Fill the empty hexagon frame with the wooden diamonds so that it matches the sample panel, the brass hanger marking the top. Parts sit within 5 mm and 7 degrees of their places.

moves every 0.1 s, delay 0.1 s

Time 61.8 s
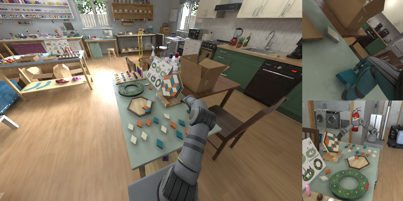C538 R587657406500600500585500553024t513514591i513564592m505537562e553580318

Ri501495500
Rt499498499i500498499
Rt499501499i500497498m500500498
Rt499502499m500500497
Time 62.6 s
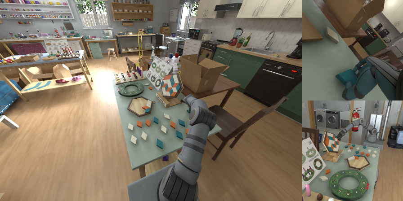C538 R588655406500600500585500553021t513516591i514562592m505537558e554580318

R467469493500487500500e491472482
R450478492500481501500
R440489491500477501500m500500498
R435497492500475501500
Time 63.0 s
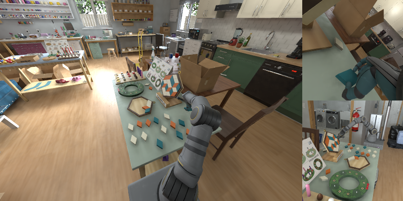C538 R576646404500600500576500565021t513516591i514562592m505537556e551571312

R433500493500474501500
R433500496500475501500
R434501500500475501500e490493498
R434501503500475501500
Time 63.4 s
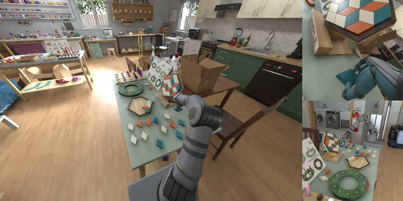C538 R554645402500600500554500584021t513516591i514562592m505537554e546564307

R433501506500474501500
R433500511500474502500
R433500516500474501500
R435500522500475501500
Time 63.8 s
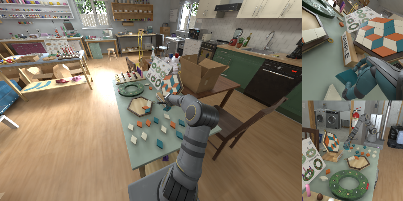C538 R531646405499600500526500597021t513516591i514562592m505537554e544564308

R435500524501475501500
R435500527501475501500
R435499528501475502500e489539534
R438500528501475502500
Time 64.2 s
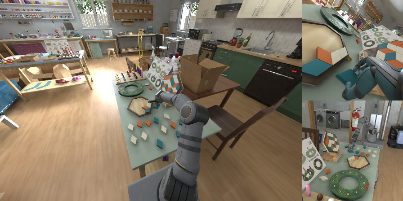C538 R508646413498600500497500600021t513516591i514562592m505537554e542571316

R442500526501476501500
R451500521501479501500
R459501516501483501500
R473506510501488501500t501503499m500501500
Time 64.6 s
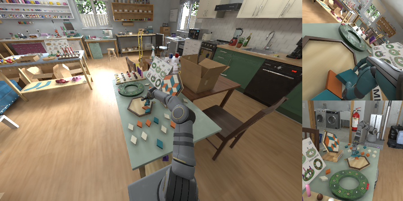C538 R488645422497600499470500595021t513516591i514562592m505537554e537584327

R485510506501493501500
R494510502
hold
hold
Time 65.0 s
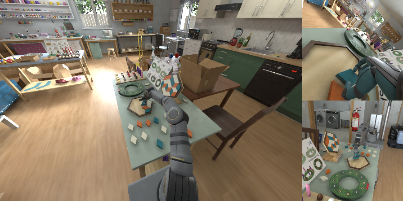C538 R482648424497600500462499593021t514516591i514561592m505538554e533591330

hold
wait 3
R502504499500499500500
R502509499499499500500
R502513499
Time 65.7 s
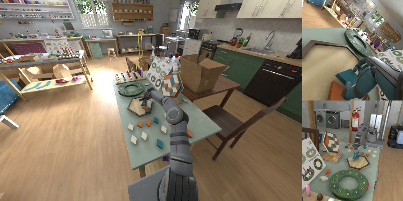C538 R482649424497600500462499592021t514516591i514561592m505538554e533592330

R503513498
R504509498
R505505498
R505502498
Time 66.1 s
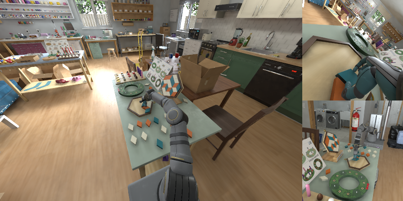C538 R483653424497600499462500592021t514516591i514561592m505538554e533593331

R505501498
hold
hold
hold
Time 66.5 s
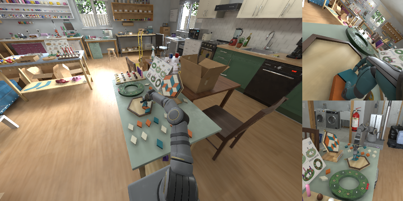C538 R484653424497600499462500592021t514516591i514561592m505538554e534593331

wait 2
R501500499t500502499i500497499
Rt499500500i500499500
Rt500499500i500501500
Rt500498500i500502500
Rt500497500i500503500
